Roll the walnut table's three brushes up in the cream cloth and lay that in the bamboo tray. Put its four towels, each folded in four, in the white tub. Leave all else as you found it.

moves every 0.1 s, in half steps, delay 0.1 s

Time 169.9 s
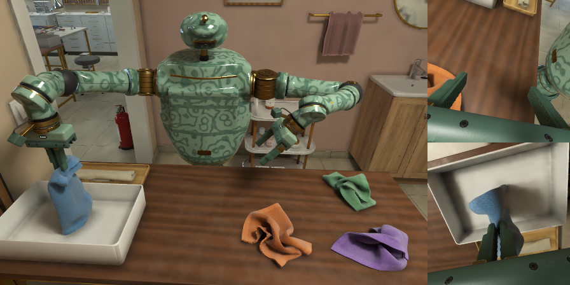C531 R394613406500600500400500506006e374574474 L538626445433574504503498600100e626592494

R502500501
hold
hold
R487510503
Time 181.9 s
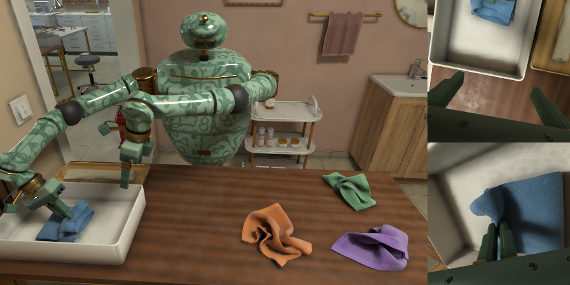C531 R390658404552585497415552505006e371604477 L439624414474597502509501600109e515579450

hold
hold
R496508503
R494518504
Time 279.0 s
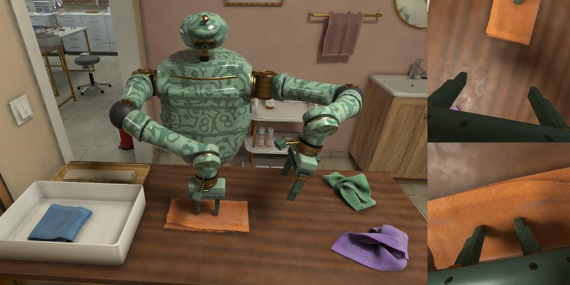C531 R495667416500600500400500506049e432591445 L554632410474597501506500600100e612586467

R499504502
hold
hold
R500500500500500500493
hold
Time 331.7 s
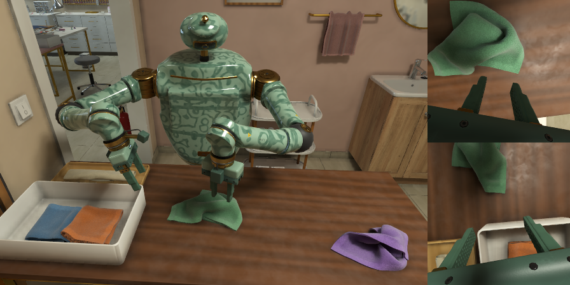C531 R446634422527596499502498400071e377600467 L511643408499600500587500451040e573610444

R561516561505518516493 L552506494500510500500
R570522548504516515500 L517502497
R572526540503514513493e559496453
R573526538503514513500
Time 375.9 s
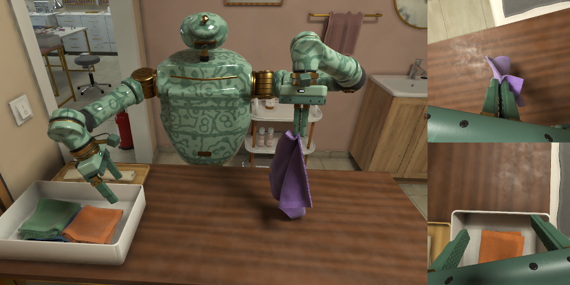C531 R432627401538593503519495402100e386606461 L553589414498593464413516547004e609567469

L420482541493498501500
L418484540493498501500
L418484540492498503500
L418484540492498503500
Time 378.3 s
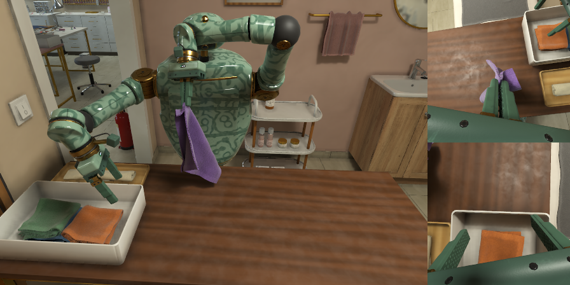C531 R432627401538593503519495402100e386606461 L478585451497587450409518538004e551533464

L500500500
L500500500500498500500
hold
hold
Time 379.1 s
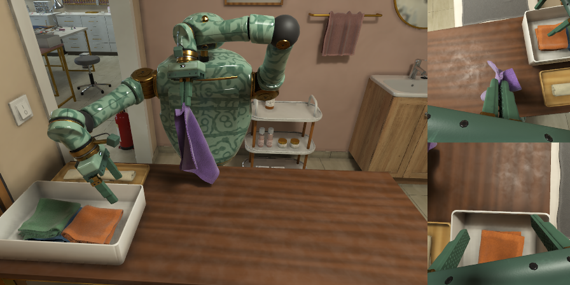C531 R432627401538593503519495402100e386606461 L478585451497587450409518537004e551533464

L499522506
L504544506504500500500
L529550492510502503500
L558544473513504509500
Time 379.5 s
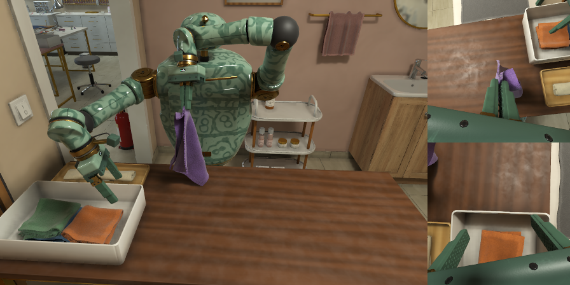C531 R432627402538593503519495402100e386606461 L479591451497588452409518538004e553537461

L576540464517506511500e602568452
L578538465520506510500e602576461
L563534471516504508500e588568476
L551532478513502506500
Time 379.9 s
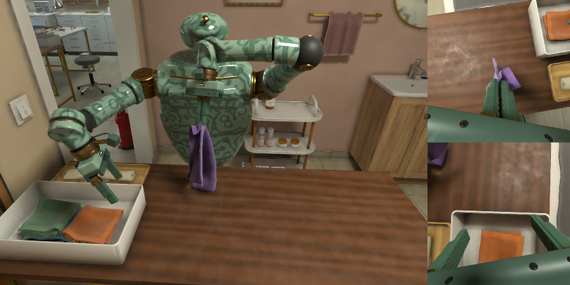C531 R432627401538593503519495402100e386606461 L494600444488592464410505544004e574551453

L546530480510502507500
L544530479512502508500
L546534480513502506500
L544540479513504506500
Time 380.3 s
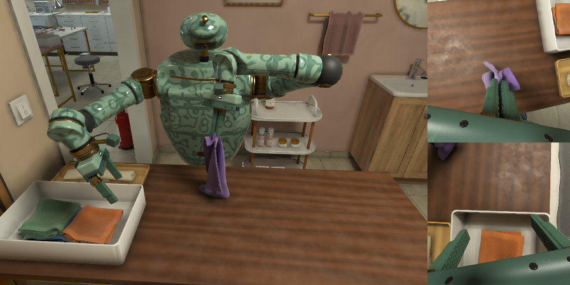C531 R432627401538593503519495402100e386606461 L504607439482594472411497545004e587563453

L544542479513504509500
L546542480513502509500
L546544480513502506500
L544548479513502506500
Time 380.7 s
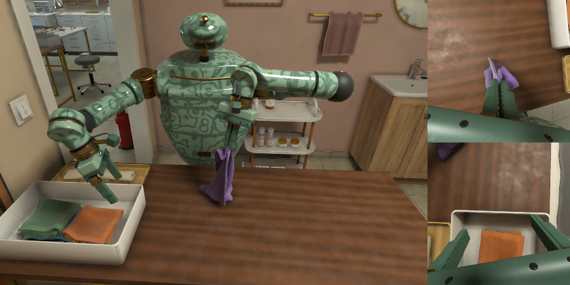C531 R432627401538593503519495402100e386606461 L514616435476595482413487547004e599576456

L544548479514502507500
L543548481514502507500
L543550481513502509500
L541550480512500508500
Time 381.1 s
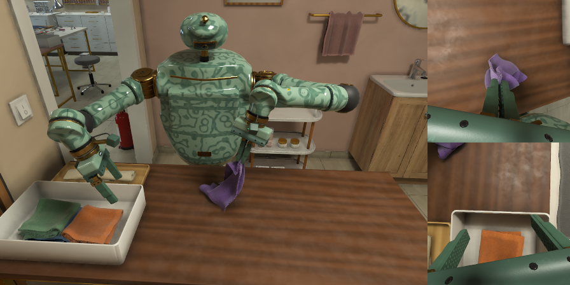C531 R432627401538593503519495402100e386606461 L523627430471595492414478547004e607586462

L541550480513500506500
L541550480514502507500
L540552482513502509500
L540552482513502509500
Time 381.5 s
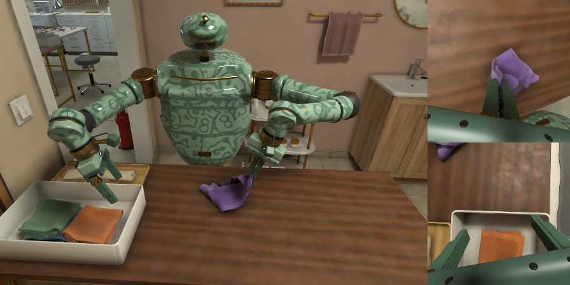C531 R432627401538593503519495402100e386606461 L532638426465594502416468545004e612594466

L539550484513500506500
L537550485513500506500
L534548486512500508500
L529546486510500507500
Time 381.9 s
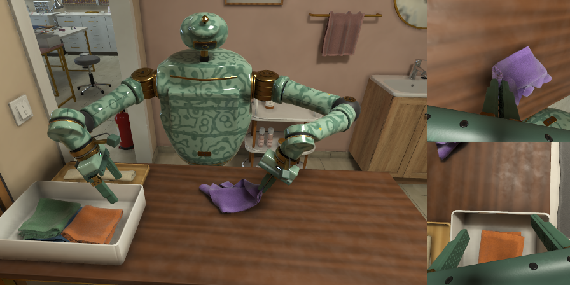C531 R432627401538593503519495402100e386606461 L540649422460591511419459542004e613599469

L529546487511500505500
L526544488511500505500
L526544488509500504500
L525540490510500503500
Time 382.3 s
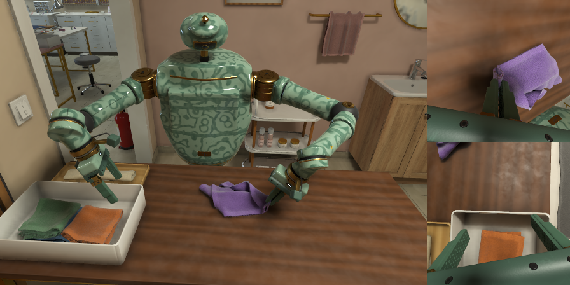C531 R432627401538593503519495402100e386606461 L546659419456588518421452538004e612604468

L516524495
L505508498502500501500
hold
hold
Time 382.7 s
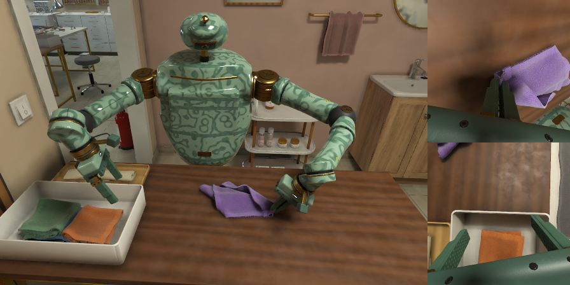C531 R432627401538593503519495402100e386606461 L549664418455587521422450537004e611605468

hold
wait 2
R513500509500500504500 L500496500500500500514
R525502517501500507500 L503492499500500500528
R531500520500500509500 L508486497
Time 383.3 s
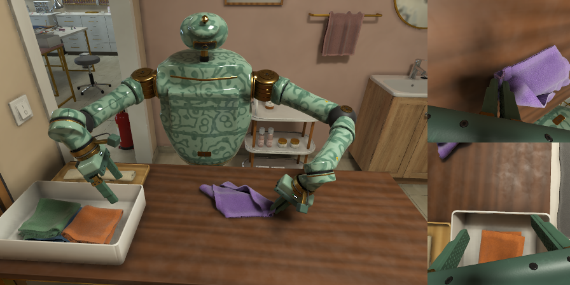C531 R434627402536593503519496402100e386606461 L549663418455587521422450537031e612605468

R529500519503502508500 L512478495500500500508
R529502519503502508500 L517464493
R529502519501500507500 L522454491500502500507
R529500519500500509500 L515458496495514497500
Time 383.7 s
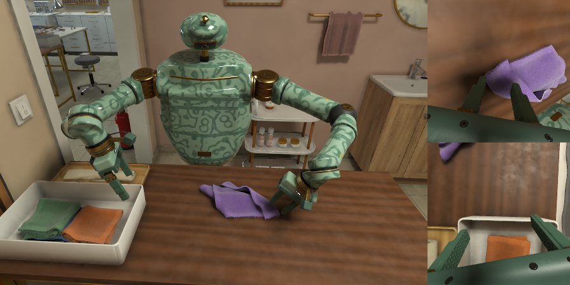C531 R440628406530595503518498402100e387605460 L552658417455587521422450537047e612602468

R529500519502502510500 L500468504491526496506
R529502519503502508500 L494474508488532492500
R529502519503502508500 L494474508488532492507
R529502519501502507500 L496474507488532492500
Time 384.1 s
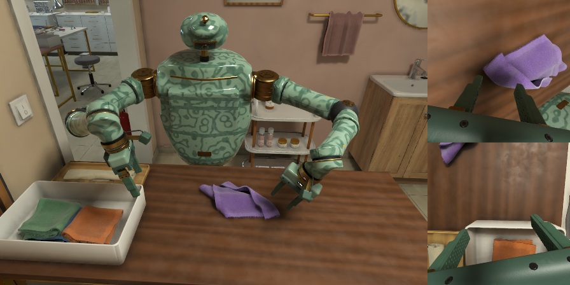C531 R446628410523597504517500401100e389603458 L553651417463590523428457554060e611599466

R531500520501500507500 L496474507488532492507
R529500519503500508500 L496474507488532492500
R530500517502502510500 L494474508488532492506
R530502517500502509500 L495474506488532492500
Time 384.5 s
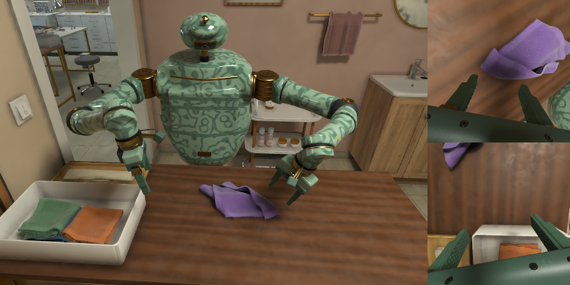C531 R452629414517598505516502401100e392600456 L552645418474594522441466573073e610596464

R529500519501500507500 L496474507488532492507
R528502520503500508500 L496472507488532492500
R529500519503502508500 L495472506488532492507
R531500518501502507500 L495474506488532492500
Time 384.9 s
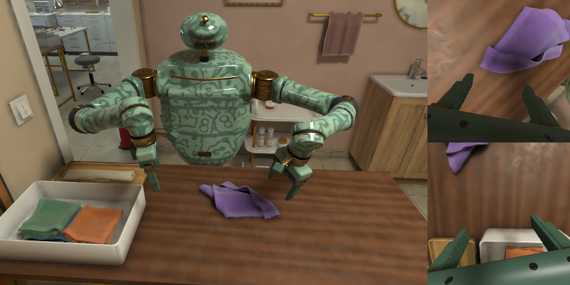C531 R458629418511599506515504401100e396597454 L551640420485597519459477588087e608593462

R531502520501502507500 L495474506488532492506
R529502519500502509500e526492488 L495472506488532492500
R529500519502500510500e526492488 L495474506488532492507
R529500519503500508500 L496474504488532492500
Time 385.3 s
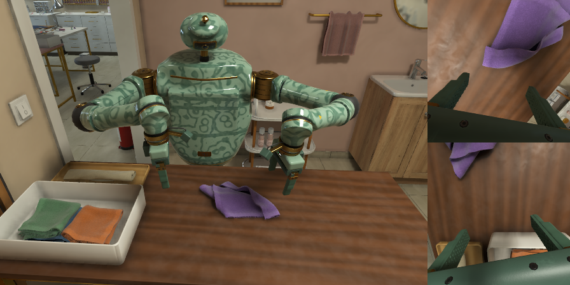C531 R465630422505600506513505401100e402595451 L550634421495599512480487597100e607590461

R525502517501502507500 L496476504490530493500
R517500511 L496482503493518496500
L499492502498506499500
hold
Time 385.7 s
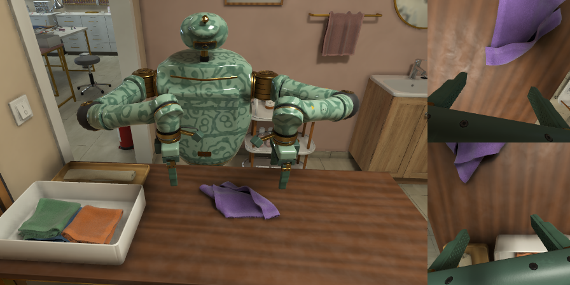C531 R469630425500600506512506401100e405593450 L549630421500600506497494600100e606588460

hold
R532516498499502502493 L521500497500500504500
R565532494497504501500 L543500494497500510500
R582538492497504501493 L555500492496498512500
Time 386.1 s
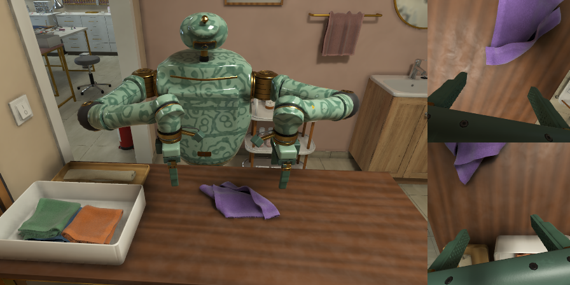C531 R473632424500600506511506401093e411595448 L552630421498600507497493600100e609590464

R582538492496504500500 L555500492496498512500
R578540492496504500493e574534490 L551498492496500512500
R577540493496504500500e576538495 L551498492496500512500
R580538492496506500493 L551500492497500510500
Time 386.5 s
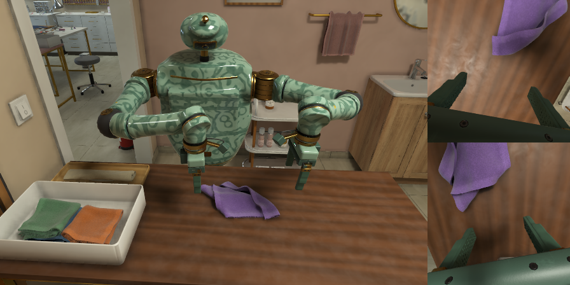C531 R491641422499600504508504400078e427601446 L563630419489599504497496600100e616592472

R580538491494506499500 L553500493497500510500
R580540492494504499493 L553498493496500512500
R573536492496504500500 L548498493496498512500
R546522496496502498493 L529498494
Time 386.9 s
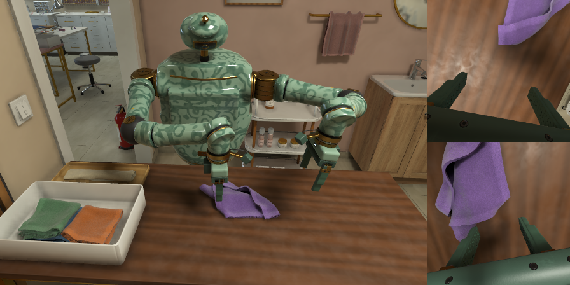C531 R508649421499600501504501400064e444606448 L575630417481598502497498600100e620593479

R516508499 L510498498
R500500500498500499493 L497498501
hold
R500500500500500500493
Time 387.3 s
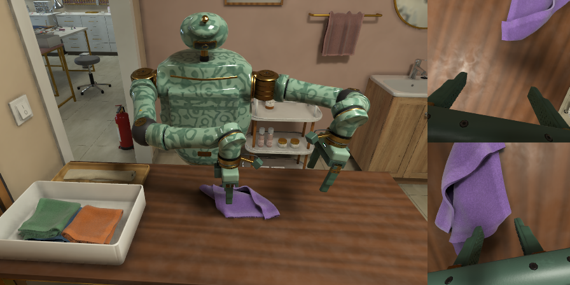C531 R511651420499600500504500400050e446606448 L577630417479598501497498600100e620593479

R500500500
R499498502500500500492
R499498502
R502502501
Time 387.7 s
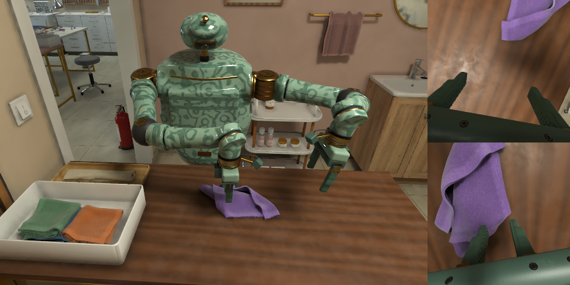C531 R512651420499600500504500400035e445606448 L577630417479598501497498600100e621593479

R511516501500498500500
R520528501500496500504
R524534501500496500500
R523534503498496499500
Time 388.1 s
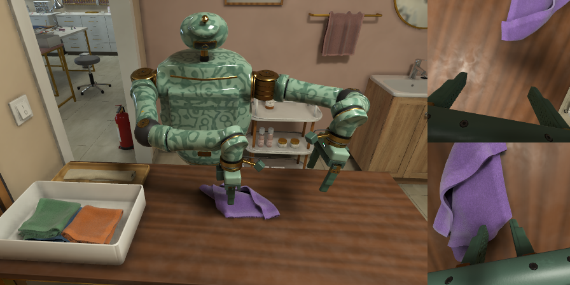C531 R514655420499600500506500400040e450609450 L577630417479598501497498600100e621593479

R513532502
R504532502
R499532502
R499530502
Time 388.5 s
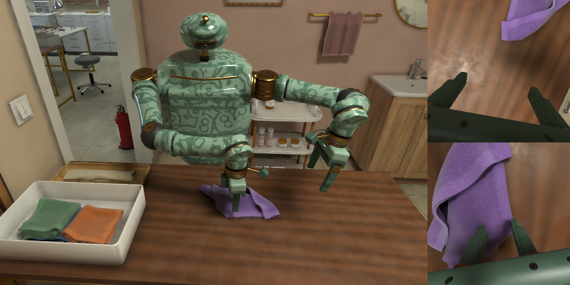C531 R517663421500600500507500400039e451614451 L577630417479598501497498600100e621593479

R500528500
R500524500
R499514502
hold
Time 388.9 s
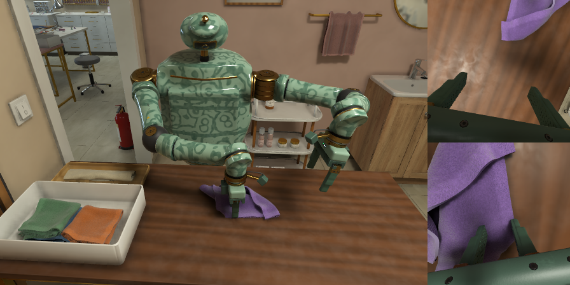C531 R517668421500600500507500400040e452616452 L577630417479598501497498600100e621593479

hold
R499502502500500500493
hold
R498502504500500500494
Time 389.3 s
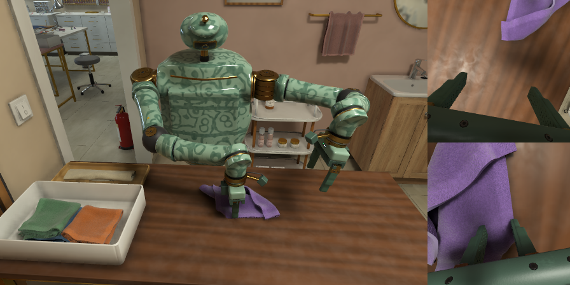C531 R517668421500600500507500400032e452616452 L577630417479598501497498600100e621593479

hold
R498502504500500500493
R500500504
R500500504500500500493
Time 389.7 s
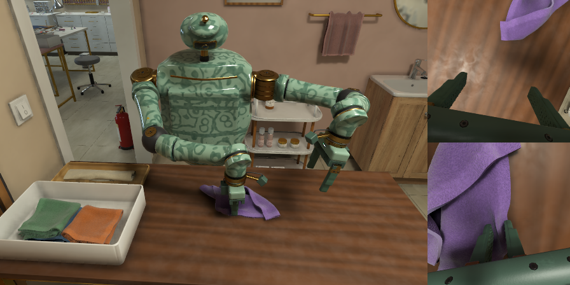C531 R517669421500600500507500400019e451617452 L577630417479598501497498600100e621593479

R500502504
R497502505500500500496
R499500506
R500500504500500500497
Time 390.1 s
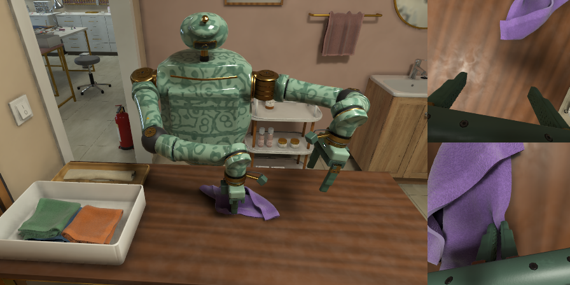C531 R517668422500600500507500400008e451617452 L577630417479598501497498600100e621593479

R500500504
R498502504500500500497
hold
hold
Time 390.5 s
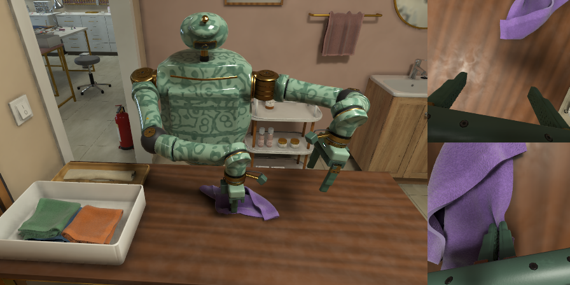C531 R517669422500600499507499400004e450617452 L577630417479598501497498600100e621593479

R502476496500500496500
R502452492499500493500
R503440490500500491500
R503440490500502491500
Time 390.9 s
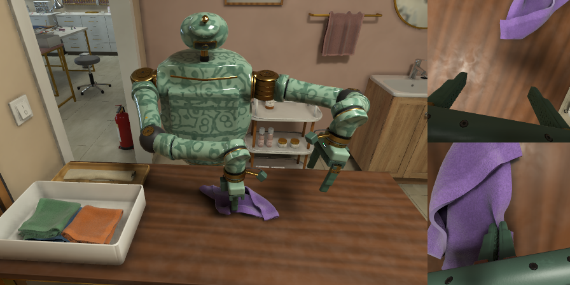C531 R517662421503600499507499400004e449613450 L577630417479598501497498600100e621593479

R504436487498502490500
R504434482496502489500
R503434481495502487500
R501434480494504486500e486480493
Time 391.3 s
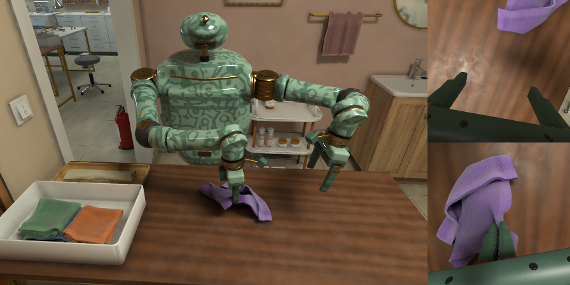C531 R518649418511599498506497400004e446607448 L577630417479598501497498600100e621593479

R503434481495504488500
R503434481495504488500
R501432480495504488500
R496428476494506486500
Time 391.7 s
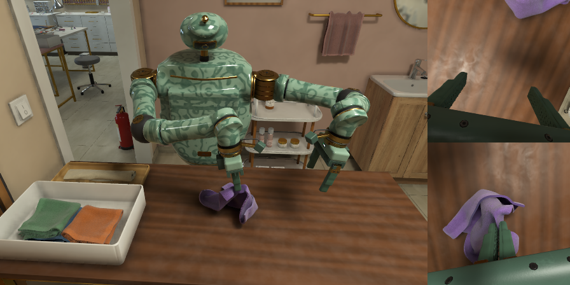C531 R519635414520598494503493400004e444601447 L577630417479598501497498600100e621593479

R493428474494506486500
R492428476495506487500
R494428477495506488500
R495432478495508488500
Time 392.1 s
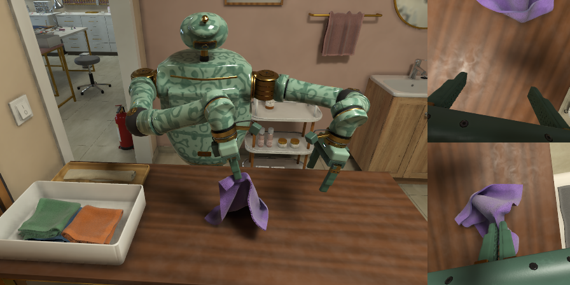C531 R517619409530595490498490401004e442594446 L577630417479598501497498600100e621593479

R497458487
hold
R500498500498500499500
hold
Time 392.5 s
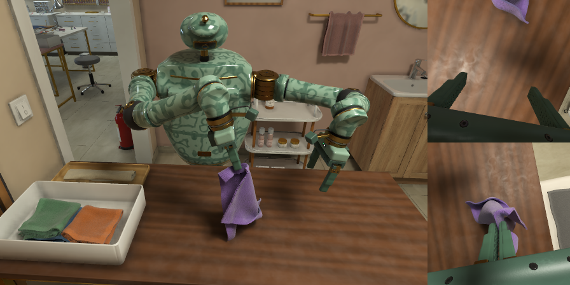C531 R517612406533593487495488401004e441591446 L577630417479598501497498600100e621593479

hold
hold
hold
hold
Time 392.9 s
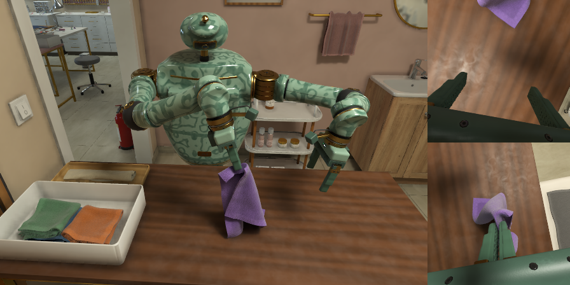C531 R517612406533593487495488401004e441591446 L577630417479598501497498600100e621593479

hold
hold
hold
R473504500498500504500
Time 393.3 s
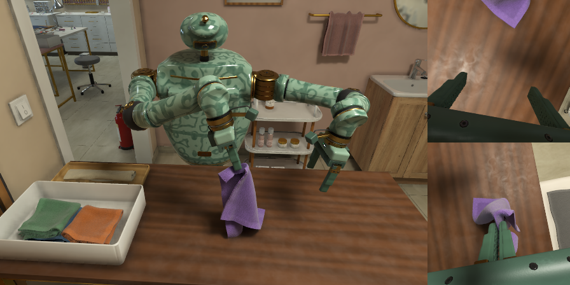C531 R517612406533593487495488401004e441591446 L577630417479598501497498600100e621593479

R447508498498498508500
R434510499500498509500
R437514502499496511500
R454536513497494514500e466524501
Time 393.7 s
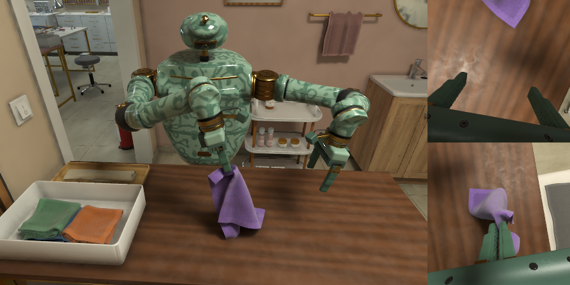C531 R506614405529595486497487401004e432592445 L577630417479598501497498600100e621593479

R472556529496494516500
R492558547496502513500
R503548562498508513500
R508540560500518509500
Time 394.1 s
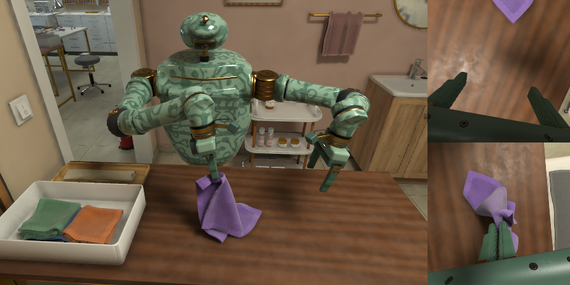C531 R501625413519597484499484401004e427598446 L577630417479598501497498600100e621593479

R507536548502524505500
R506534541503528504500
R505532540504528502500
R504526533503528499500
